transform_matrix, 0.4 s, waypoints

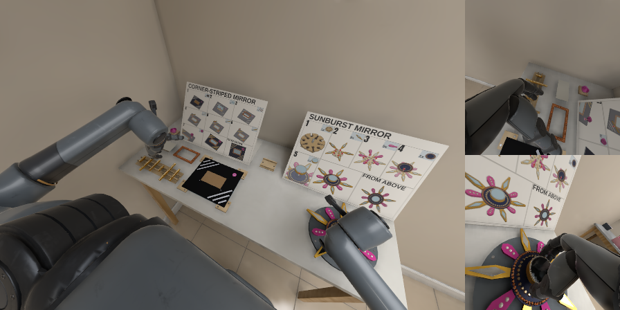R 463 -188 47, -1 2 -100, 76 -65 -2, 55, tips 16 10 123, 27 82 124, 6 80 124, -14 43 57. L 374 510 165, 70 7 -71, 53 -72 45, 96, tips 17 13 122, 29 -106 123, 6 -107 125, -18 -107 121. Base. Camera 116 42 612, 57 36 -74, 54 -84 0
right matrix: 0.655 0.755 -0.005 0.463 0.755 -0.655 0.025 -0.188 0.015 -0.020 -1.000 0.047; gripper: 0.055; thumb: 0.016 0.010 0.123; index: 0.027 0.082 0.124; middle: 0.006 0.080 0.124; ring: -0.014 0.043 0.057
left matrix: 0.476 0.527 0.704 0.374 0.692 -0.719 0.070 0.510 0.543 0.453 -0.707 0.165; gripper: 0.096; thumb: 0.017 0.013 0.122; index: 0.029 -0.106 0.123; middle: 0.006 -0.107 0.125; ring: -0.018 -0.107 0.121
base: 0.000 0.000 0.000

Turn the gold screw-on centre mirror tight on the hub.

right matrix: -0.076 0.997 -0.002 0.463 0.997 0.076 0.013 -0.187 0.013 -0.001 -1.000 0.048; gripper: 0.066; thumb: 0.017 0.005 0.123; index: 0.027 0.087 0.124; middle: 0.006 0.087 0.124; ring: -0.014 0.041 0.063
left matrix: 0.476 0.528 0.703 0.374 0.692 -0.719 0.070 0.510 0.542 0.453 -0.707 0.165; index: 0.029 -0.106 0.124
